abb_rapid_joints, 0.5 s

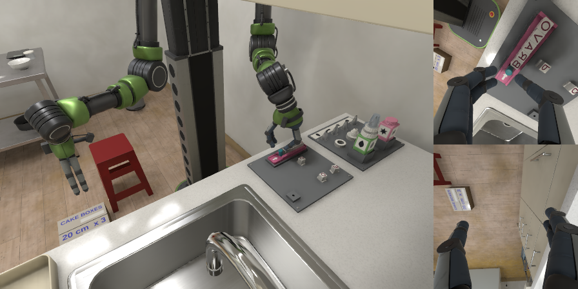R joints 61 8 92 -38 -111 -73, 230 -618 67, 3 -6 -100, 100 6 2, 126, tips 0 -75 146, 12 74 147, -12 74 147. L joints -35 8 92 -31 -85 -120, 476 -1 66, -10 -1 -99, 88 46 -10, 29, tips 0 24 146, 12 -23 146, -12 -22 146. Torso joints 816. Base. Camera 927 -511 589, -68 39 -62, 53 85 -4
T_ROB_R: MoveAbsJ [60.6,7.9,91.5,-38.4,-110.6,-72.9], vmax, fine, tool0;
T_ROB_R: g_MoveTo 126.1;
T_ROB_R: Set_thumb [0.0,-74.9,145.6];
T_ROB_R: Set_index [11.5,73.6,146.7];
T_ROB_R: Set_middle [-11.5,73.6,146.7];
T_ROB_L: MoveAbsJ [-35.2,8.1,91.8,-31.1,-84.7,-119.6], vmax, fine, tool0;
T_ROB_L: g_MoveTo 29.0;
T_ROB_L: Set_thumb [0.0,24.0,145.7];
T_ROB_L: Set_index [11.5,-22.8,146.3];
T_ROB_L: Set_middle [-11.5,-21.5,146.4];
Set_torso [816.0];
Set_base [0.0,0.0,0.0];

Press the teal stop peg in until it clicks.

T_ROB_L: MoveAbsJ [-34.7,6.8,93.8,-27.8,-85.0,-119.8], vmax, fine, tool0;
T_ROB_L: g_MoveTo 29.4;
T_ROB_L: Set_thumb [0.0,24.6,145.8];
T_ROB_L: Set_index [11.5,-22.7,146.3];
T_ROB_L: Set_middle [-11.5,-22.1,146.4];
